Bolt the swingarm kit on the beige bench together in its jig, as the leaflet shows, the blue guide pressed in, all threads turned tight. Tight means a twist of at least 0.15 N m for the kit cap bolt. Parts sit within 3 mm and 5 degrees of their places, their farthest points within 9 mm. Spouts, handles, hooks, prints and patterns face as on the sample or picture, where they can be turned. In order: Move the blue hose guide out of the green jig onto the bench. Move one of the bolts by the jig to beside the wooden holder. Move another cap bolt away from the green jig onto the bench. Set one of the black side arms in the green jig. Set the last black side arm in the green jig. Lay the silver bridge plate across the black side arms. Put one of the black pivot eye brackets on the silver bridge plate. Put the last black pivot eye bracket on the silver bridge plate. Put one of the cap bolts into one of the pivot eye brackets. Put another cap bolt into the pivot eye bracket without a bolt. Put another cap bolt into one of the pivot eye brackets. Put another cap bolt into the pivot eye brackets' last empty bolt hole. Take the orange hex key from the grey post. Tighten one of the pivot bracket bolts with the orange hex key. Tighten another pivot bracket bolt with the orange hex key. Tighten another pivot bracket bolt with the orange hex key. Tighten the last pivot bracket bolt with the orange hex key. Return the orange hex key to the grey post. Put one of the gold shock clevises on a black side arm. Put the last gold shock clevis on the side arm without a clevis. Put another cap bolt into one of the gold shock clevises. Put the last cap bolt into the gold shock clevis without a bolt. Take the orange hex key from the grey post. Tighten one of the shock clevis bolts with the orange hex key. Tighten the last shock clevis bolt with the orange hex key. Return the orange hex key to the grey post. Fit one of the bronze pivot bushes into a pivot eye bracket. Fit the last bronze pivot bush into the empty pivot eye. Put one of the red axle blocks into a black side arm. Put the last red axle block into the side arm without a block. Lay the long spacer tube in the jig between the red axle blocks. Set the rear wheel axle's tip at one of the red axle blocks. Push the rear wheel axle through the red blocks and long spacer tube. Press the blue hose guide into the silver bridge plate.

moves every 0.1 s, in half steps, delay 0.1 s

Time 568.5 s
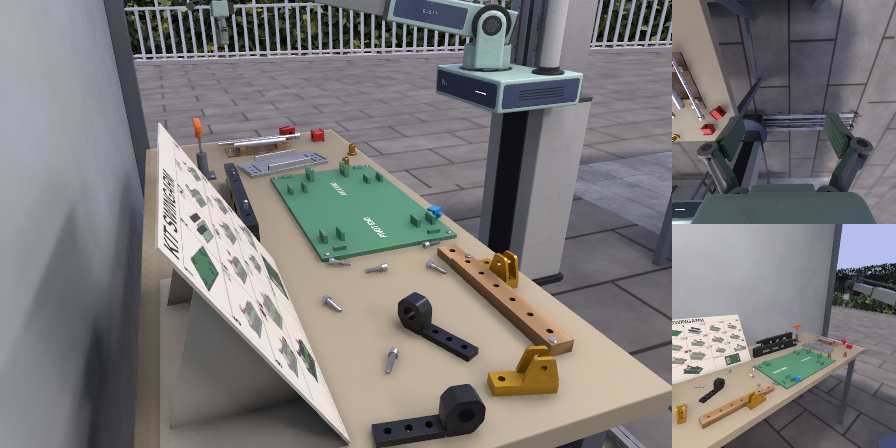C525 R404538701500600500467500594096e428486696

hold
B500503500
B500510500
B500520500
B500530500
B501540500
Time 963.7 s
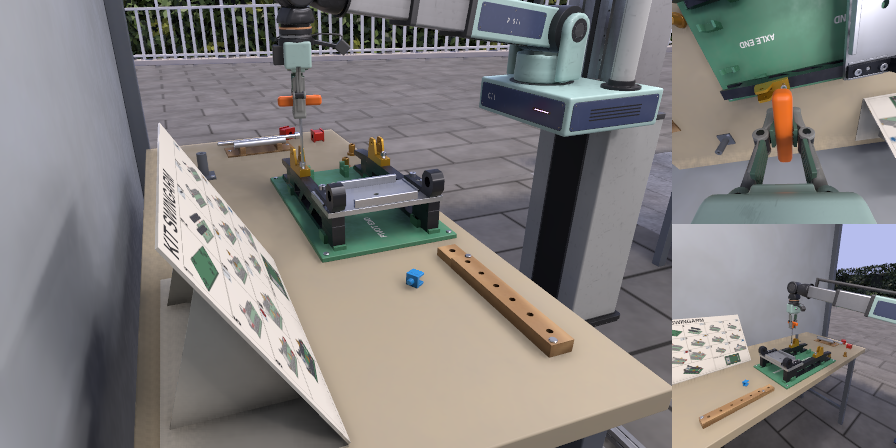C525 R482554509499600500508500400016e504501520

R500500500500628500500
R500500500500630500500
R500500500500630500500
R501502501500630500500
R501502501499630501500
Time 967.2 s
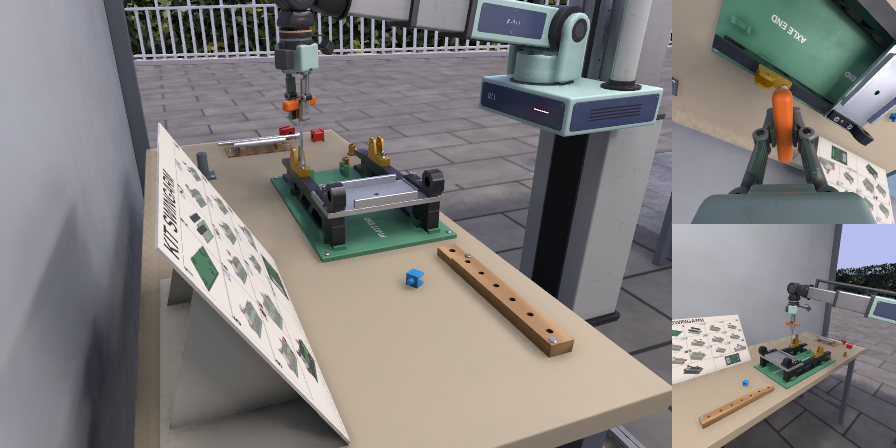C525 R482555508499600500574501433016e504502520

hold
R500502500500502500500
hold
hold
R500500500500488500500
R500498500500478500500
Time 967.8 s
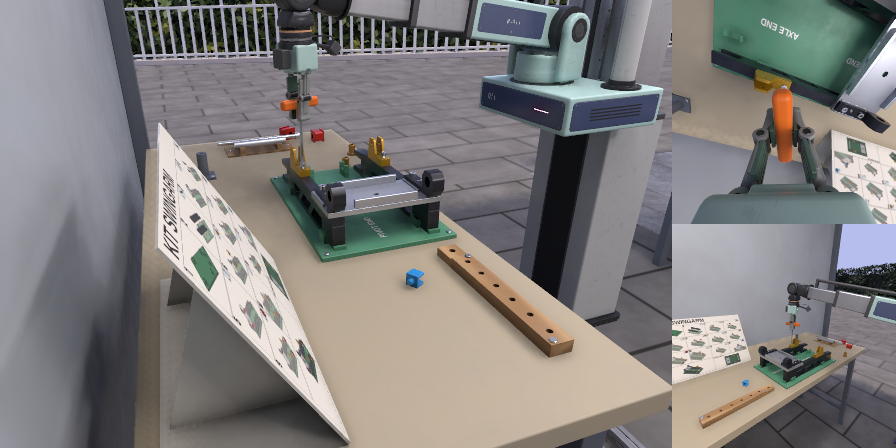C525 R482555508499600500566501425016e504502521

R500492500500478500500
R500486500500480500500
R500486500500452500500
R501490499500412500500
R501496499500382500500
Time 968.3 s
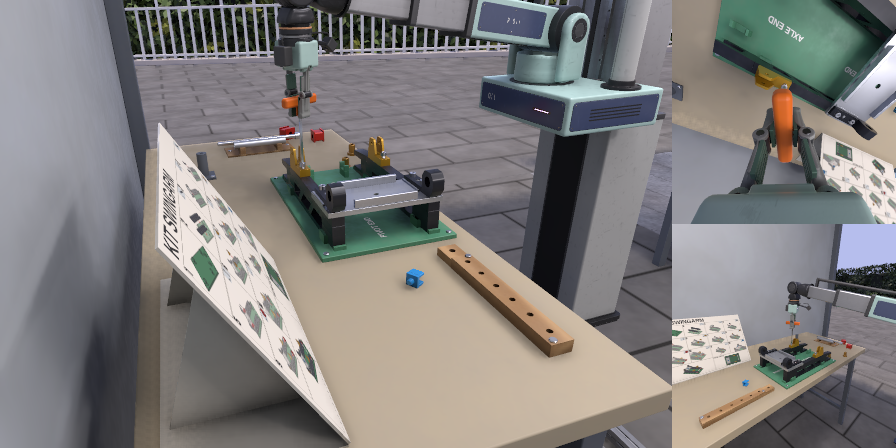C525 R482554508499600500578501438016e504501521

R501500499500370500500
R500502500500366500500
R501502501500366500500
R501500501500366500500
R501500501500366500500
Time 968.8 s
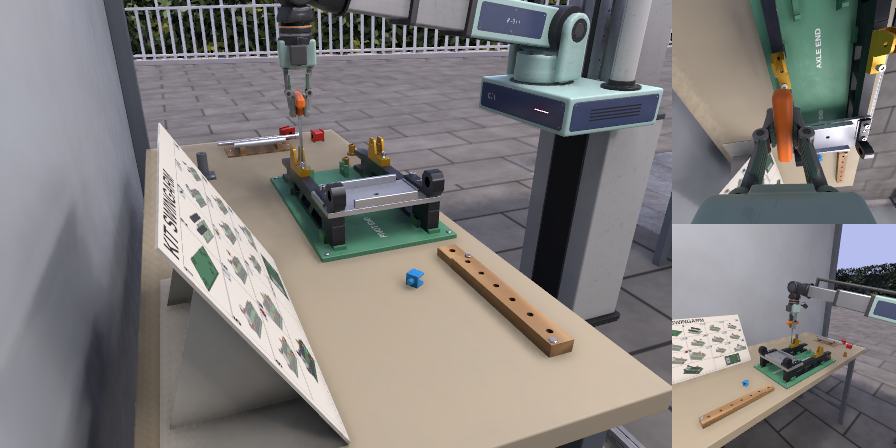C525 R482553508500600499597501526016e504500521

R500500500500366500500
R500500500500366500500
R500500500500366500500
R501500501501366501500
R500500503501364501500
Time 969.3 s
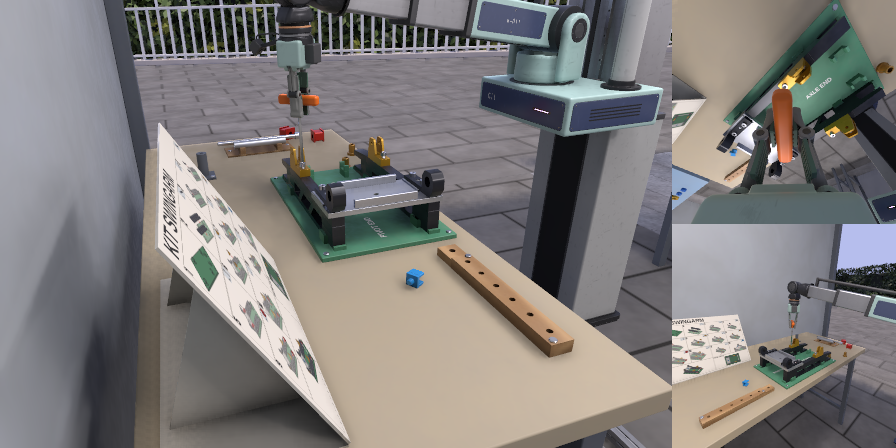C525 R482554508501600499530501595016e503501521

R500500503501364501500
R499500501500366500500
R500502500500366500500
R500502500500366500500
R500500500500366500500
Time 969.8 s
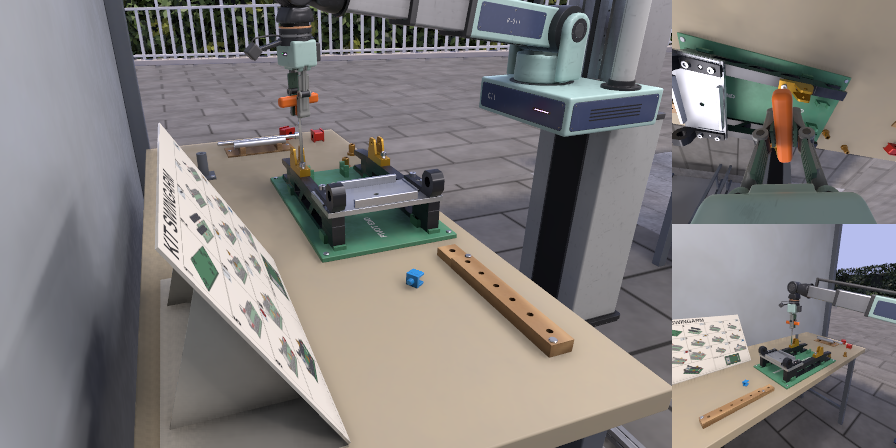C525 R482554509501600500435500576016e503501521

R499500501500366500500
R497500500500366500500
R497500500501364501500
R499500499501364501500
R500500500500364500500
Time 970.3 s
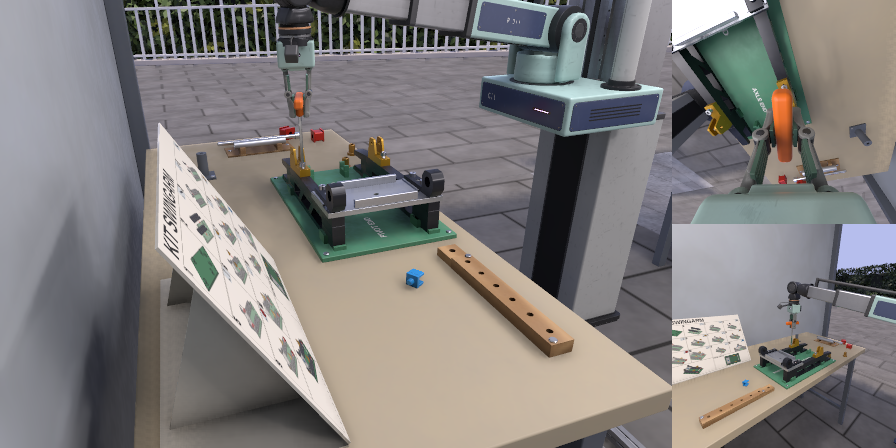C525 R482554509500600501401500486016e503501521

R500500500500366500500
R500502500500366500500
R499502499500374500500
R500502500500410500500
R500504500
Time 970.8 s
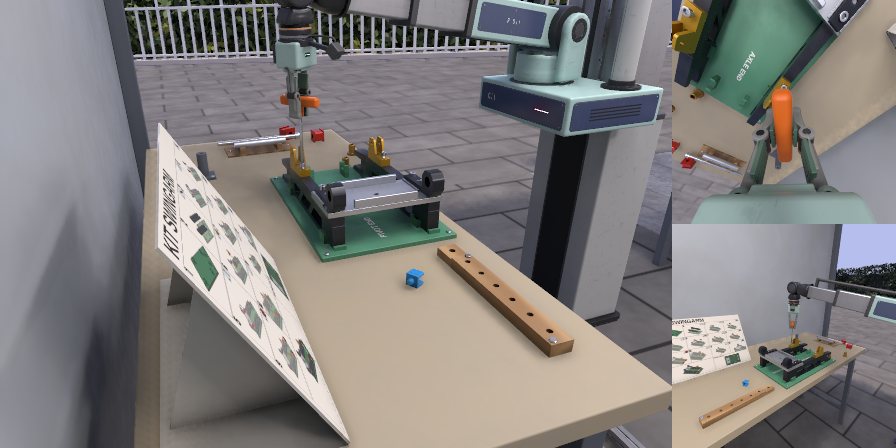C525 R482554509499600500458500409016e504501521

R500506500500496500500
R500506500500524500500
R500504500500564500500
R500502500500598500500
R500500500500624500500
